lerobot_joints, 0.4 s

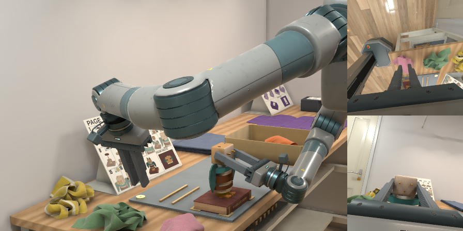R joints 29 24 -102 98 -83 -98 -72, 502 -70 189, 94 2 34, 3 -100 -1, 72. L joints 41 72 -50 108 95 -76 120, 499 393 230, 1 -39 -92, 100 3 0, 20. Torso joints 883. Base. Camera -331 1461 680, 55 -81 -20, -83 -55 -3
{"right_j1.pos": 28.7, "right_j2.pos": 24.1, "right_j3.pos": -101.5, "right_j4.pos": 98.4, "right_j5.pos": -83.5, "right_j6.pos": -97.7, "right_j7.pos": -72.1, "right_grip.pos": 56, "left_j1.pos": 41.3, "left_j2.pos": 71.7, "left_j3.pos": -49.9, "left_j4.pos": 107.6, "left_j5.pos": 94.8, "left_j6.pos": -75.5, "left_j7.pos": 119.7, "left_grip.pos": 16, "t1.pos": 883.4, "forward.pos": 0.0, "left.pos": 0.0, "turn_left.pos": 0.0}

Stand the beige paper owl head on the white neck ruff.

{"right_j1.pos": 28.7, "right_j2.pos": 24.1, "right_j3.pos": -101.5, "right_j4.pos": 98.3, "right_j5.pos": -83.4, "right_j6.pos": -97.7, "right_j7.pos": -72.1, "right_grip.pos": 68, "left_j1.pos": 42.8, "left_j2.pos": 71.0, "left_j3.pos": -49.8, "left_j4.pos": 109.6, "left_j5.pos": 93.9, "left_j6.pos": -77.3, "left_j7.pos": 120.8, "left_grip.pos": 16, "t1.pos": 883.3, "forward.pos": 0.0, "left.pos": 0.0, "turn_left.pos": 0.0}
